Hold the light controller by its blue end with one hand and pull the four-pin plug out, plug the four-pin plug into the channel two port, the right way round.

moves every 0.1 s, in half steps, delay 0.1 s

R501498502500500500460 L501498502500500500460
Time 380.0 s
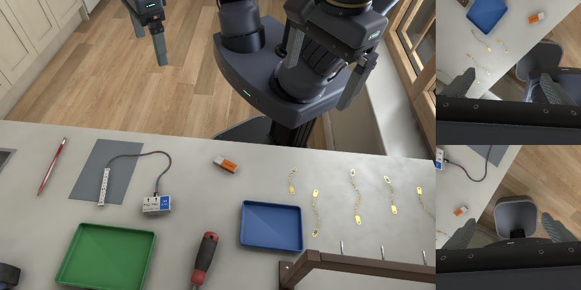C553 R464587381500600500447500585110e489522454 L540577338500600500448500585110e598520390

R501502497498496501460 L496504500499502503460
R501506490498492501460 L484514498499504506460
R499516477497484502500 L466530491495506510460
R499526458492474503500 L449546483494510516467
R499534443491468504460 L435556477494512520500
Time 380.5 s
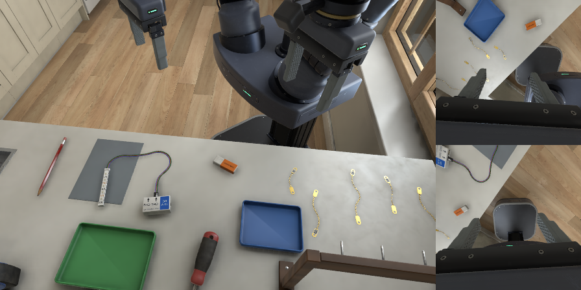C553 R464590377499600498441501580089e488523452 L535581337495600498450499587066e597520389

R496536436489464505460 L428562473492512522500
R497536433489464505460 L426562474491512523500
R497536433489462505463 L423562473491514523500
R499536432489462505500 L424560475491514523500
R497536433489464505500 L425560472491514523500
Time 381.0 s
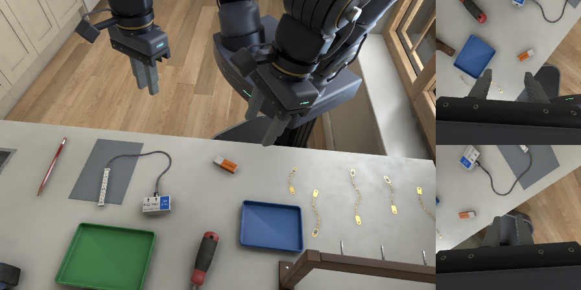C553 R463599359497599489418504557017e485529442 L516597329476597494461496592055e589518381

R498538435490464507500 L424562475492514524500
R499536436490462507500 L425562472492514524500
R501536440489462505500 L426564474490514525500
R500534445489464505500 L427564476490514525500
R500532452489464505500 L429562479490514525500
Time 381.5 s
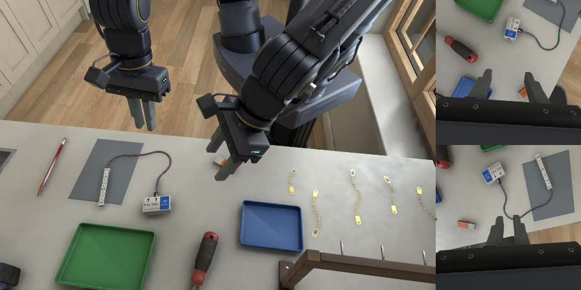C553 R462610342498598480404504526016e481540431 L496614322456589492474496597055e575518370

R501532457489464505500 L430564481490516528500
R500532467491466504500 L440560484491516527500
R503528475491468504500 L454554487490514525500
R501518487492476503500 L470536493491510520500
R502510496494484502500 L483522499494506513500
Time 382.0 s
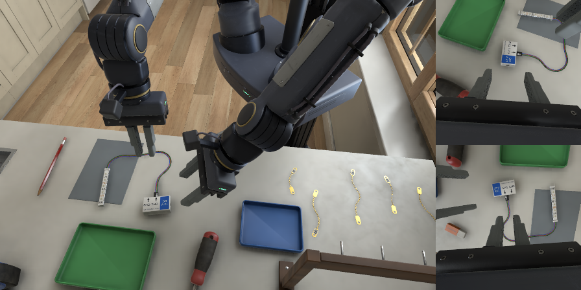C553 R462618332502596472400501496016e478548425 L481630318436577493488499599055e565527352

R503504501 L491508501498504508500
R501500502498498501500 L497502502
hold
hold
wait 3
R502498506 L500496504
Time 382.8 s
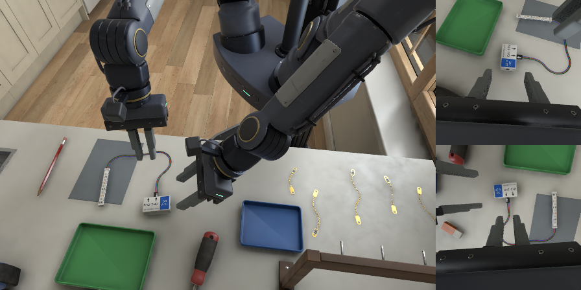C553 R462619331503595470400500491016e476549425 L479632318433574494491500600055e567532345

hold
hold
hold
R500500500 L498506501
R502506499 L494514502
R502514496 L486524500
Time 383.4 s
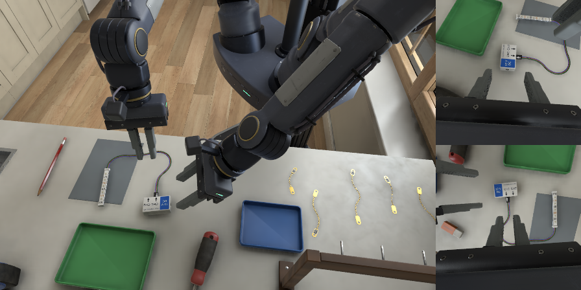C553 R462619332503595470400500491016e476548425 L479632318433574494491500600055e567532344

R501518494 L480532499497500499500
R500520493 L476536499
R501522494 L477534501
R503522493 L479528501
R501518494 L484522501
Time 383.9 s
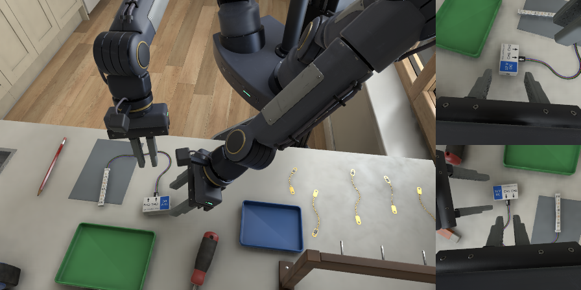C553 R463624330503595470400500491016e476552423 L474641317433574493491501600055e564539337

R501510497 L488512500500500500500
R502506499 L494508502
R501502502 L497502502
hold
hold
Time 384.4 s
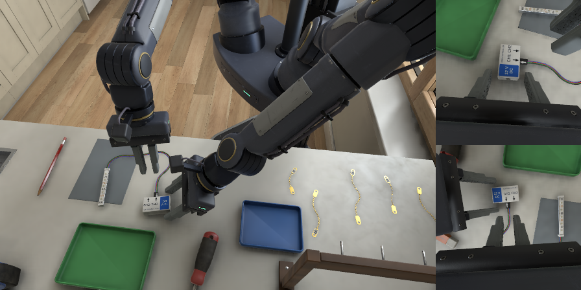C553 R463627328503595470400500491016e476554421 L471645317433574493491500600055e561543334

L501498502500500500460
L501498502500500500460
L501498502500500500460
L500498504500500500460
L500498504500500500463
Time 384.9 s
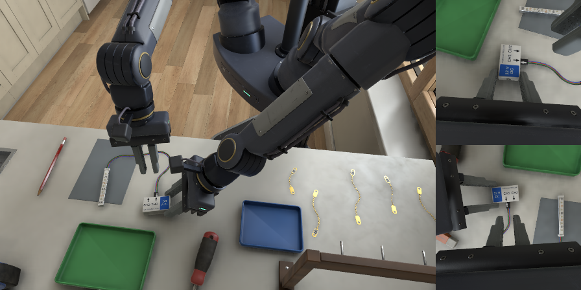C553 R463627328503595470400500491016e476554421 L471645317433574493491500600035e561543334

hold
hold
L501498502
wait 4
R503506501
R502514499
R501526494
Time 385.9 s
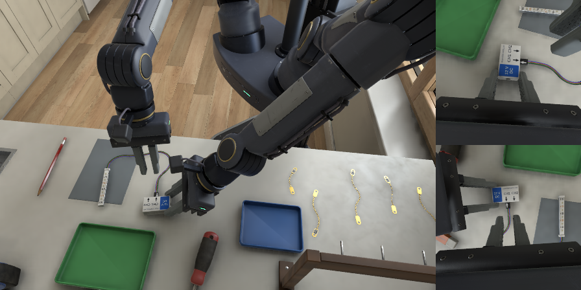C553 R463628328503595470400500491016e476554421 L471645317433574493490500600034e561543334

R502536492
R503542491
R502542492500500500500
R502538492
R502536492
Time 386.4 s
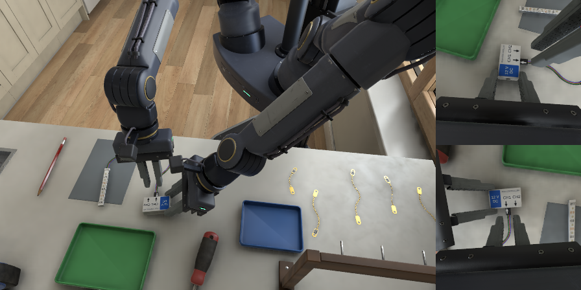C553 R463637326503595470400500491016e476560418 L471645317433574493490500600034e561543334

R502530492
R502524496
R502516499
R500508500
R500502500
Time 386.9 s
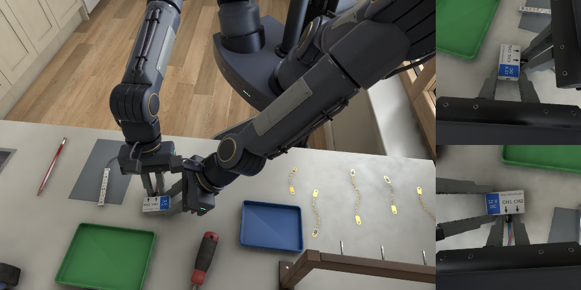C553 R463645324503595470400500491016e476565415 L471645317433574493490500600034e561543334

hold
hold
R501498502500500500484
hold
hold
hold
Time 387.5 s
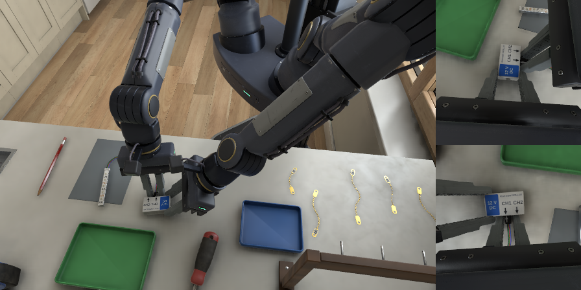C553 R463646323503595470400500491016e476566414 L471645317433574493490500600034e561543334

hold
hold
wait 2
R500498507
R500498512
R501498516
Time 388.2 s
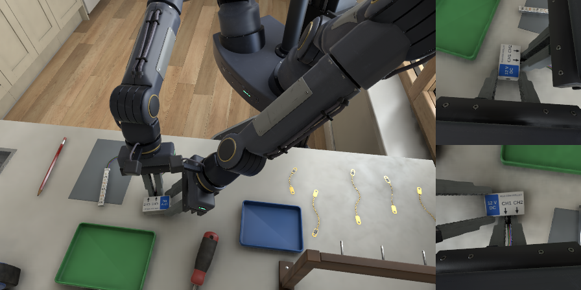C553 R463645323503595470400500491009e476566414 L471645317433574494491500600034e561543334

R500498519
R499498520
R499498520
R495498515
R494498509
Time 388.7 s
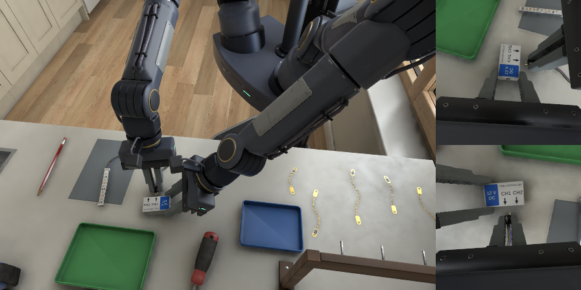C553 R463645327503595470400500491009e475562417 L471645317433574493490500600034e561543334

R488498503
R483498499
R482498495
R488498493
R496498493
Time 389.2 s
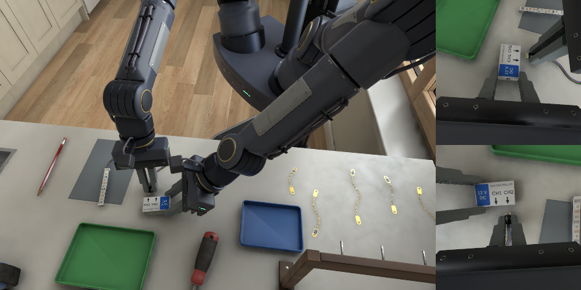C553 R459645326503596471400500491009e474564417 L471645317433574493490500600034e561543334

R498498494
hold
hold
hold
R500496500
R501496497
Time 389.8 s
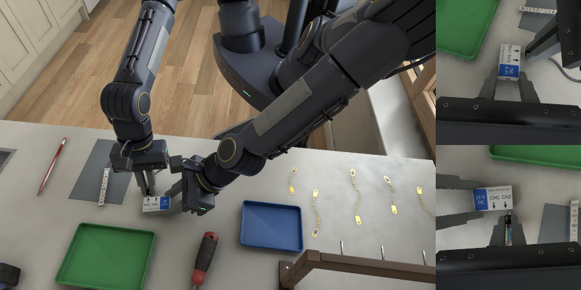C553 R459645325503595470400500491009e474566416 L471645317433574493490500600034e561543334

R502498496
R502498496
R501498497
R501498494
R501498494 L500498507500504500500
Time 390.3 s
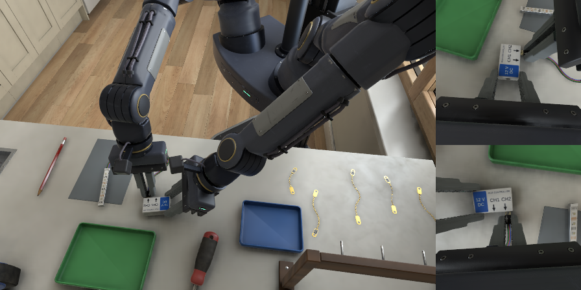C553 R459645324503596471400500491009e475567415 L471645316433574493490500599034e561543334

R503498493 L499498510
R505498492 L497498514
R505498490 L499498517501506502500
R505498490 L498498518
R505498490
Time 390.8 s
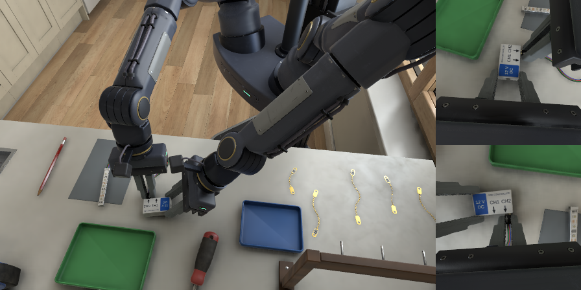C553 R459645322503596472400500491009e476569413 L471645316433574491489502599034e561543334

hold
hold
L496498517503508501500
hold
hold
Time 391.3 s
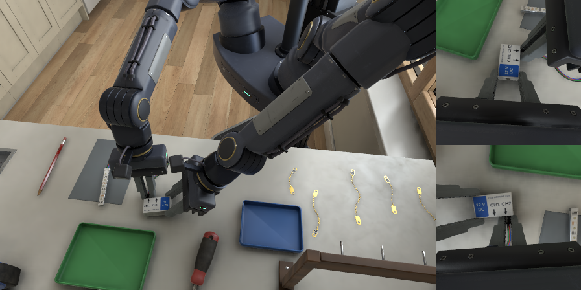C553 R459645322503596472400500491009e476570413 L471645316433574492489502599034e561543334

R502498499 L497498514
R500498504 L497498509503504501500
R500498507 L498498508
R499498510 L499498506
R501496509 L499498503
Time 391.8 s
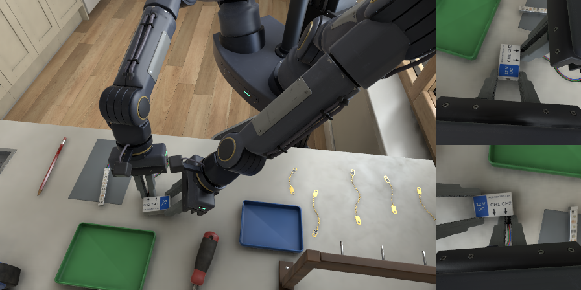C553 R459645323503596471400500491009e475569414 L471645317433574493490500600034e561543334

L500498500
L502498499498498501500
hold
hold
R501498502500500500513 L502500499499498498520
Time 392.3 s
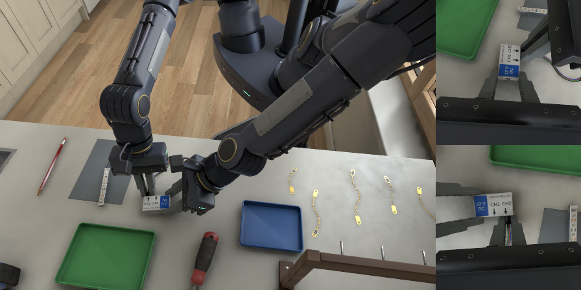C553 R459645323503595470400500491009e475568414 L471645317433574494492500600034e562543334

hold
R501498502
R501496502
R500492504 L504492502
R500482507 L510484505
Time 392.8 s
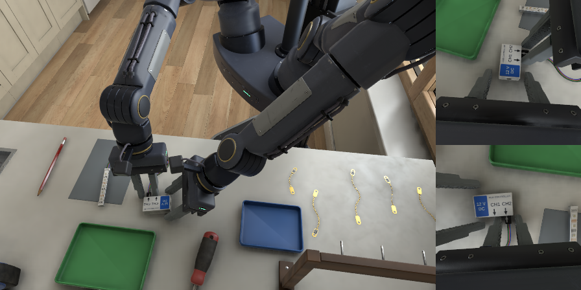C553 R459645323503595470400500491022e475568414 L471645317433574493491500600054e561543334

R499466513 L520470506
R499450517 L528458506
R498434523 L535442506
R499424527 L537430505
R499422527 L535426506
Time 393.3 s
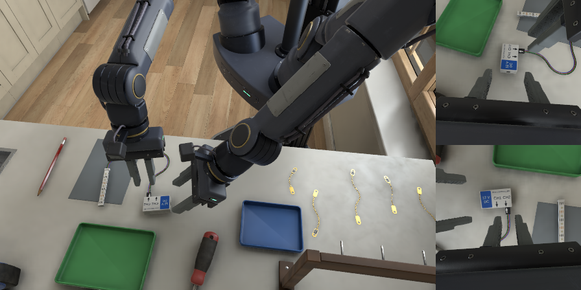C553 R459636326503595470400500491022e475561418 L476637317433574493491500600054e565535341

R501430523 L530436507
R499450517 L522454505
R500468512 L516472502
R500486507 L507486503
hold
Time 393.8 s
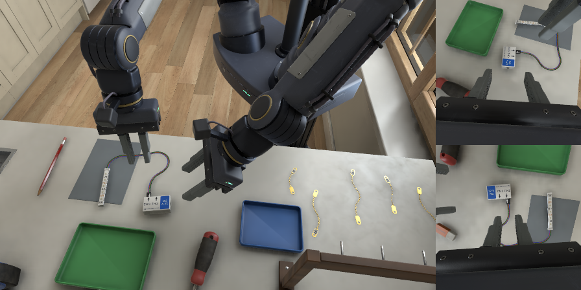C553 R458621331503595470400500491022e475552423 L483623318433574493491501600054e570526354

hold
hold
hold
R501498502
hold
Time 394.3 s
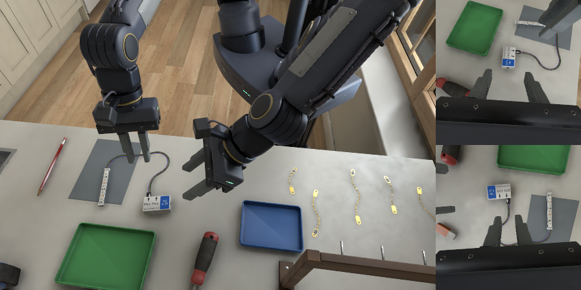C553 R458620331503595470400500491022e475551424 L483622318433574493491500600054e571525354

hold
hold
hold
hold
hold
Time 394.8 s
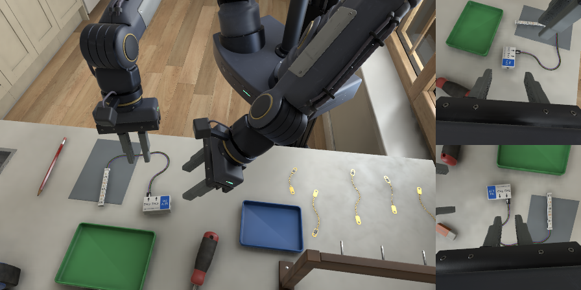C553 R458620331503595470400500491022e475552424 L483622318433574493491500600054e571525354

done
